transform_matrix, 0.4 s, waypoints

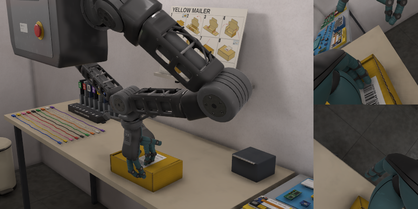R 201 -146 911, 73 7 -68, -68 -5 -74, 96, tips 15 -12 123, 23 104 125, 6 106 125, -10 40 66. L 272 -12 843, 0 -1 -100, -15 99 -1, 38, tips 14 -20 124, 24 -73 125, 6 -73 125, -10 -40 66. Base. Camera -525 -1048 1440, 62 73 -29, 76 -65 -1
right matrix: 0.080 -0.676 0.732 0.201 -0.997 -0.046 0.067 -0.146 -0.012 -0.735 -0.678 0.911; gripper: 0.096; thumb: 0.015 -0.012 0.123; index: 0.023 0.104 0.125; middle: 0.006 0.106 0.125; ring: -0.010 0.040 0.066
left matrix: -0.989 -0.147 0.001 0.272 -0.147 0.989 -0.007 -0.012 0.000 -0.007 -1.000 0.843; gripper: 0.038; thumb: 0.014 -0.020 0.124; index: 0.024 -0.073 0.125; middle: 0.006 -0.073 0.125; ring: -0.010 -0.040 0.066
base: 0.000 0.000 0.000

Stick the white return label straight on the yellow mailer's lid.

right matrix: 0.080 -0.676 0.732 0.207 -0.997 -0.046 0.067 -0.154 -0.011 -0.735 -0.678 0.914; index: 0.023 0.106 0.125; middle: 0.006 0.107 0.126
left matrix: -0.989 -0.147 -0.003 0.271 -0.147 0.989 0.001 -0.011 0.003 0.001 -1.000 0.848; gripper: 0.041; thumb: 0.016 -0.020 0.124; middle: 0.006 -0.079 0.127
